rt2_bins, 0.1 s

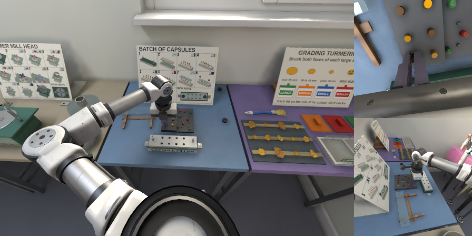R 690 82 34, 0 0 -100, 0 -100 0, 6. Base. Camera 248 4 595, 65 3 -76, 5 -100 0

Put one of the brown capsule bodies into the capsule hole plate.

0 128 128 136 128 128 128 247 128 128 128
